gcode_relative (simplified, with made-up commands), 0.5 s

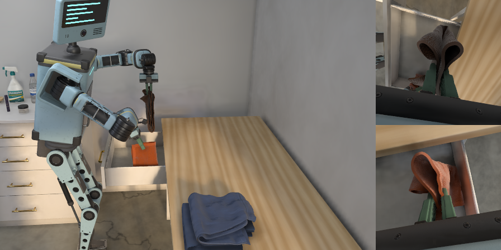R 374 -75 846, 43 -9 -90, 0 -100 9, 11. L 417 197 1077, -1 1 -100, 100 0 -1, 10. Base. Camera 415 -1990 1772, 10 92 -38, 99 -10 1

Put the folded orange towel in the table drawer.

T1 G91 G1 X0.2 Y41.2 Z-38.6 A-4.2 B-0.2 C0.4 S6.4
T2 G91 G1 X0.0 Y0.0 Z0.0 A0.0 B0.0 C0.0 S5.4
